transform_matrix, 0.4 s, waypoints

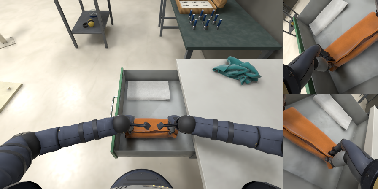R 391 -156 705, -23 0 -97, 97 6 -23, 0, tips 20 35 124, 21 52 126, 5 46 125, -13 47 122, -27 49 109. L 393 59 706, -23 0 -97, -97 7 23, 0, tips 11 -37 125, 22 -50 125, 4 -53 127, -13 -47 122, -28 -49 110. Base. Head 0 54. Camera 124 0 1408, 59 0 -81, 0 -100 0
right matrix: -0.061 0.971 -0.230 0.391 0.998 0.063 0.000 -0.156 0.015 -0.229 -0.973 0.705; gripper: 0.000; thumb: 0.020 0.035 0.124; index: 0.021 0.052 0.126; middle: 0.005 0.046 0.125; ring: -0.013 0.047 0.122; little: -0.027 0.049 0.109
left matrix: -0.070 -0.971 -0.227 0.393 -0.997 0.071 0.000 0.059 0.016 0.227 -0.974 0.706; gripper: 0.000; thumb: 0.011 -0.037 0.125; index: 0.022 -0.050 0.125; middle: 0.004 -0.053 0.127; ring: -0.013 -0.047 0.122; little: -0.028 -0.049 0.110
base: 0.000 0.000 0.000
head: 0.000 0.942

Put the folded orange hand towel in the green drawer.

right matrix: -0.059 0.952 -0.301 0.356 0.998 0.062 0.000 -0.156 0.019 -0.300 -0.954 0.684; thumb: 0.021 0.074 0.103; index: 0.018 0.027 0.114; middle: 0.005 0.036 0.119; ring: -0.013 0.047 0.121
left matrix: -0.068 -0.952 -0.298 0.357 -0.997 0.071 0.000 0.059 0.021 0.297 -0.955 0.684; thumb: 0.020 -0.080 0.102; index: 0.018 -0.026 0.113; middle: 0.005 -0.037 0.119; ring: -0.013 -0.048 0.122
head: 0.000 0.940
